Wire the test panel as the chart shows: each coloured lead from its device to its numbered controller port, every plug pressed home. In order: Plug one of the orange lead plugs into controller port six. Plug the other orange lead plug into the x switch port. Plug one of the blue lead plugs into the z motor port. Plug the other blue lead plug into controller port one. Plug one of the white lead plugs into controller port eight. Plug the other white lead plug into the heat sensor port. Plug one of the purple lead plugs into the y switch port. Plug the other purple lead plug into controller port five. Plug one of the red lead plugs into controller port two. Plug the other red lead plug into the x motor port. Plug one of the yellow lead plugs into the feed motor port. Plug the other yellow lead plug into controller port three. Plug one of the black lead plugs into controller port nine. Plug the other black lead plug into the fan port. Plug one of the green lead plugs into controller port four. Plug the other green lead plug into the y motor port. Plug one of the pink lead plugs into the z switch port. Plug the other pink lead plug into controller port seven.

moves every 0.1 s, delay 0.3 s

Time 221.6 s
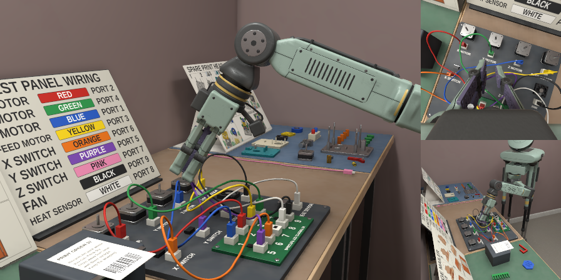C514 R490557446451587507516502599018e601539420

R509495558490523502500e493495508
R509504561488527503500e492498508
R509507558488530504500e490503508
R508507555489531504500e489504509
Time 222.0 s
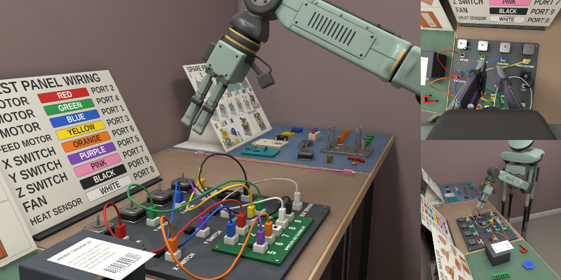C514 R495541460452587509540513591018e600528424

R508506551489532505500e489505509
R507506546489531506500e490504509
R507505545489531507500e490505509
R507505543489531507500e489506510
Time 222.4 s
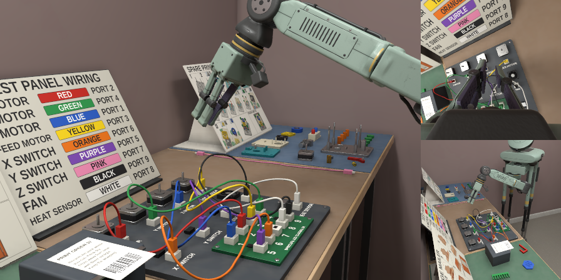C514 R498544485452586515573531561018e595528427

R507506543489532508500e490505510
R506506540489530509500e491506509
R506505542489531511500e490504511
R506504541490530511500
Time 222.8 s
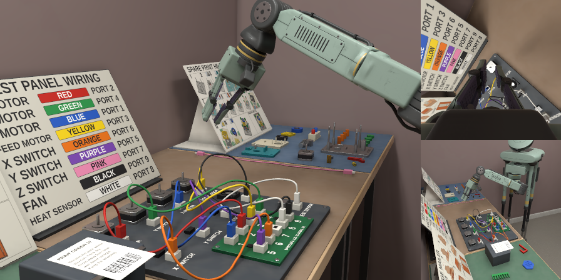C514 R502546505452584523587546514018e591530432

R507505542489530512500
R507506542489529513500
R507506543489529514500e490504513
R507506544489529515500e490503514
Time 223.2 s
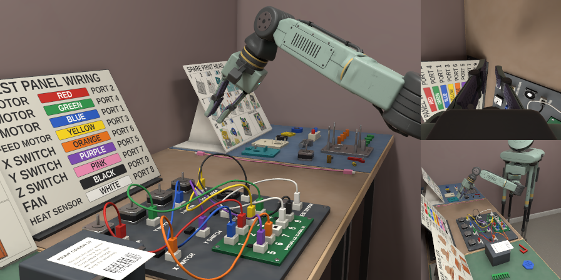C514 R505548523451581532574558467018e586532436

R507505545489528516500e490503515
R507507548489528517500e489503518
R505510549489526518500e488504521
R502516553489525520500e486506526
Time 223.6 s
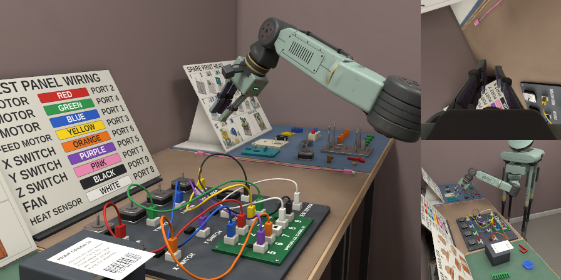C514 R508551542449576540537561430018e582534443

R495524553490523520500e486510527
R486533545492519519500
R481537535493516519500
R480535523495512516500
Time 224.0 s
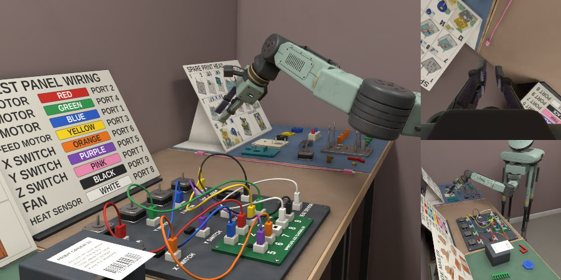C514 R509557565446569548490551415018e576536453

R483529514497508512500
R486521507498505509500
R490514504499503506500
R494509502500501503500
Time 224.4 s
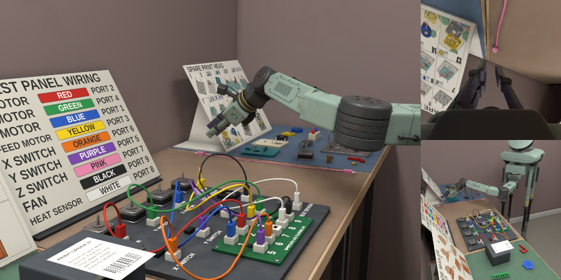C514 R501572579441560554459536416018e571544462

R497504500
R499501500500500501500
hold
hold
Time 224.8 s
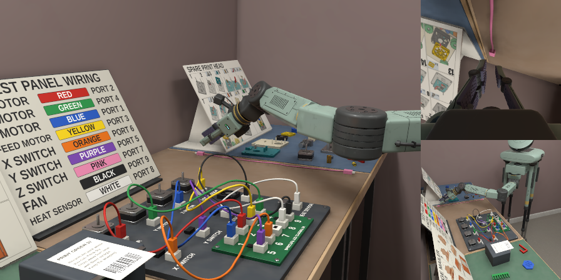C514 R498577581439556556453531417018e571549464

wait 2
R498503502500499499500
R497506504500497499500
R496512508500496500500
R495516510500497500500
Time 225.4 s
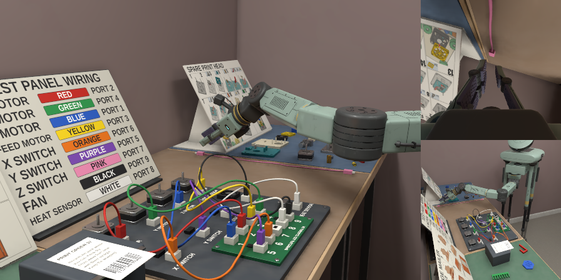C514 R498578581439556556453531417018e571549464

R496515506
R497511502e499504504
R497507502e500501501
R496504502
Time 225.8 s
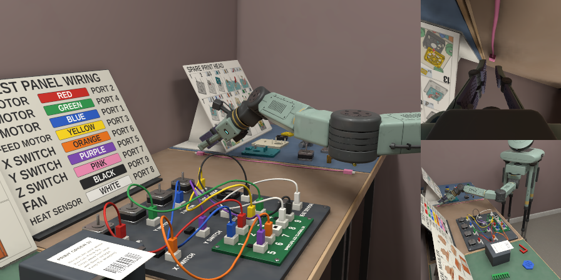C514 R496582584437556553457531415018e569552468

R498503501
hold
R501501500
hold
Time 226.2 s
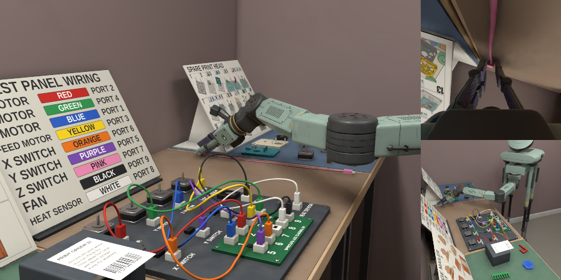C514 R494586585437556553457531415018e569553470

R501501500500500500488
hold
hold
hold
hold
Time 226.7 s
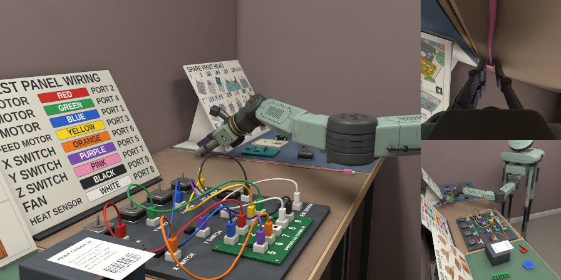C514 R494586586436556553457531415017e569553470

hold
hold
hold
hold
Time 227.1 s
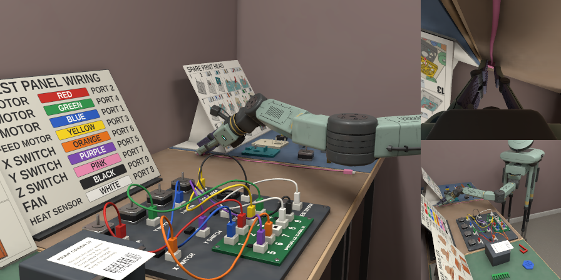C514 R495586586436556553457531416013e569553470

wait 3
R496493500497499497500
R493482501494499493500
R493467499493500492500
R495458493494499491500
R501453480496496491500e503466501
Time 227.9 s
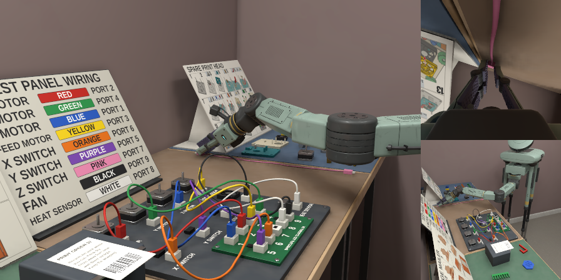C514 R494585586437558552458531415013e569552471

R506451467499491491500e507465487
R509450460503485489500
R510452457506480487500
R510460455508476487500
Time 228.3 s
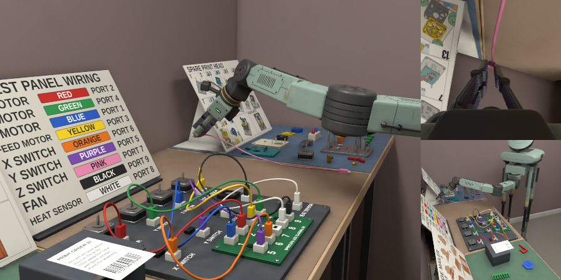C514 R492568582444570545464528411013e569537475

R510466451511472487500e513479475
R509476449513470487500e515484470
R508486449513469488500e515490470
R506495451513469489500e514496471
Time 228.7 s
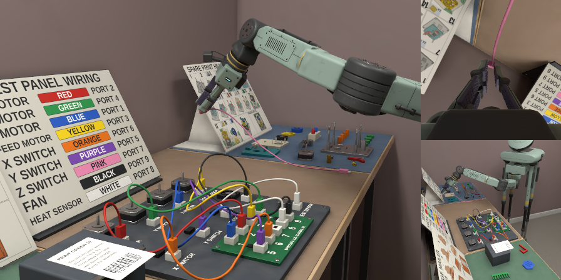C514 R497548563446576535496540408013e573526466

R506499452514469490500e515499470
R506500454515469491500e515500471
R506500455515469492500e516501472
R506501455515469493500e517502473
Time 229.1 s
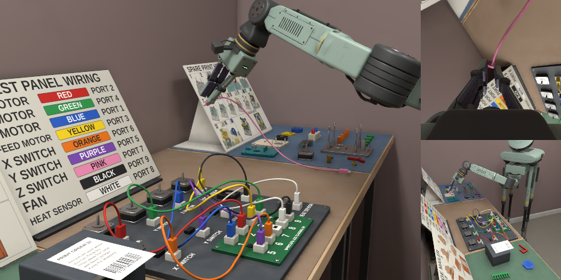C514 R500540541446580526543553427013e580521453

R506501457515470494500e517503475
R506500457515470494500e517503476
R506500456516469494500e518503476
R506500456517469495500e520504476
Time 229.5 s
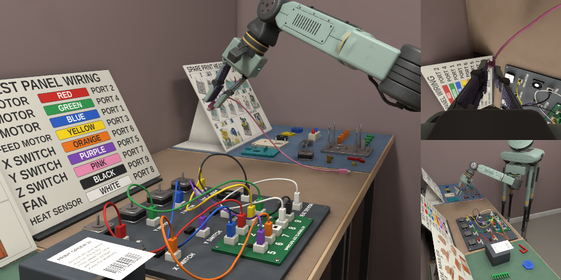C514 R503540521445581520575559469013e587521440

R506500456517470496500e520506477
R507500454516470496500e521506478
R507500452517470497500e524506477
R507500449518470497500
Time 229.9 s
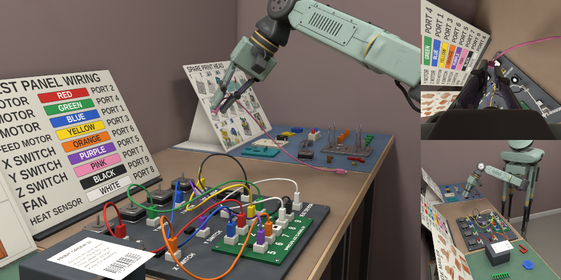C514 R506540502444581514582553521013e595523429

R507501446518471497500
R508510444518472497500e529518476
R508521446518473498500e530521477
R506538463518474498500
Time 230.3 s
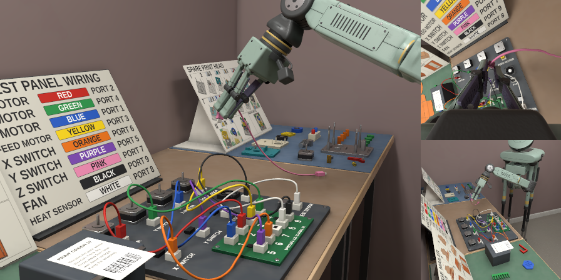C514 R509540481442581509564538567013e606527419

R503553480517476497500
R500553493511484498500e508532493
R500545498506491499500e507526495
R501533501e505518497
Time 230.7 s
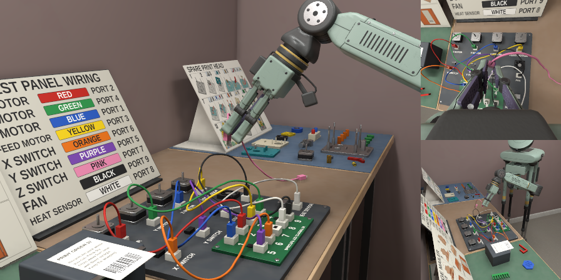C514 R513550459442581508530512595013e617537410

R501523501
R500515500
R500507500
R500503500
